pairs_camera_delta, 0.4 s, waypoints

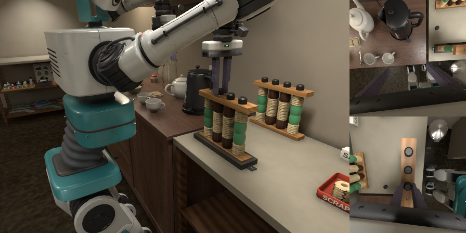R 160 -92 813, 3 93 37, -92 16 -35, 27. L -45 -272 1037, 2 93 37, 56 29 -78, 128. Base. Camera 443, -2 -93 -37

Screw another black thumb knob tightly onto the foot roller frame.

R: position x=-1 y=+1 z=+0 rotation rx=-0.8 ry=-32.9 rz=-13.1 grip=+15 | L: position x=-1 y=+0 z=+1 | base forward=+0 left=+0 turn_left=+0.0
